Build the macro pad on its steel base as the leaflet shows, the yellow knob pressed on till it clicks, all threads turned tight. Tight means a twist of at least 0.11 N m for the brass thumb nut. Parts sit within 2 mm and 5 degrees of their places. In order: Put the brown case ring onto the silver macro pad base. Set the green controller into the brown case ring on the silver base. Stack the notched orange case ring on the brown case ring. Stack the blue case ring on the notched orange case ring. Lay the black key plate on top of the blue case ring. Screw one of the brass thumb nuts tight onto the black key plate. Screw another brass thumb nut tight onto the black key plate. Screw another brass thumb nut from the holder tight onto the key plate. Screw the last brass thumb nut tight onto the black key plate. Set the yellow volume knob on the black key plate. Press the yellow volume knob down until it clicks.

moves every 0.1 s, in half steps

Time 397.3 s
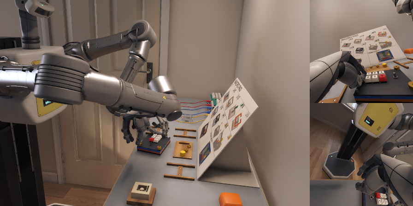C517 R484601455500600501421500561021t516533634i526569635m507569635r489544571e452531383 L510612492553575461417555493000t519451630i526437636m507438636r489456571e487513536

R492494475498470501500
R495496483498476501500
R497500493498468501500
R499500498498452501500t500499501m500499500 Lm500504499
R502500504498426501500t500502501i500496500m500495500
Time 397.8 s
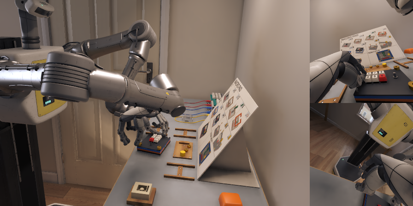C517 R482601452500600500405500532021t515532634i526569635m507569635r489544571e454530386 L510612492553575461417555493000t519451630i526437636m506438635r489456571e487513536

R503500503498400501500t501504500m500495500e545486568
R502500504498386501500t501506500i500495500m500495500 Lm501504499
R502500504498382501500t500502500i500499500m500499500e535466570
R502500504498380501500t501510497i499496499m500495498r500500499e525448567
R502500504497380499500t500501500i500498500m500499500r500500501e514424568
